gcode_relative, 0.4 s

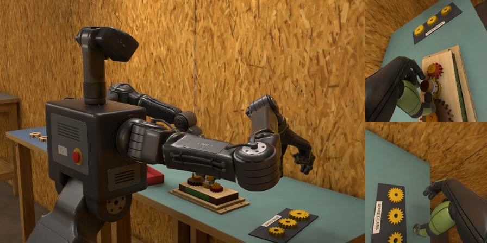R 427 -396 1041, 3 -1 -100, 94 -35 4, 67, tips 15 6 124, 24 88 125, 6 88 125, -10 40 66, -21 39 59. L 440 -51 928, 0 0 -100, -33 94 0, 18, tips 17 -24 107, 17 -69 107, 6 -44 74, -10 -40 66, -21 -39 59. Base. Camera -696 -1158 1453, 66 72 -20, 74 -67 0

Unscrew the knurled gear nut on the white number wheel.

T1 G91 G1 X0.0 Y0.0 Z0.0 A0.0 B0.0 C0.0 S66.4
T2 G91 G1 X0.3 Y-0.8 Z-0.6 A0.1 B-0.2 C-33.3 S17.6
